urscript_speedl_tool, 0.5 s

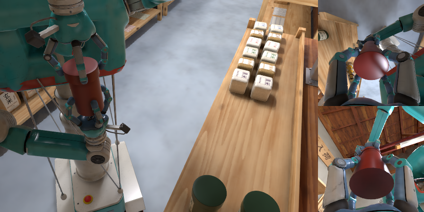R -165 376 438, 0 -100 1, -63 1 77, 60, tips 0 -39 123, 40 0 123, 0 35 122, -34 0 122. L -162 297 439, 0 100 -1, -94 0 -34, 69, tips 0 42 123, 42 0 123, 0 -40 123, -41 0 123. Camera 599, 2 68 73, 100 -3 0

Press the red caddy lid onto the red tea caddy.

speedl(in_tool([0.000, 0.000, 0.000, 0.00, 0.00, 0.00]), a=5) # right
rq_move(163) # right
set_thumb([0.000, 0.000, 0.000]) # right
set_index([0.000, 0.000, 0.000]) # right
set_middle([0.000, 0.000, 0.000]) # right
set_ring([0.000, 0.000, 0.000]) # right
speedl(in_tool([-0.001, 0.000, 0.050, 0.00, 0.00, 0.00]), a=5) # left
rq_move(146) # left
set_thumb([0.000, 0.000, 0.000]) # left
set_index([0.000, 0.000, -0.002]) # left
set_middle([0.000, 0.000, 0.000]) # left
set_ring([0.000, 0.000, -0.002]) # left
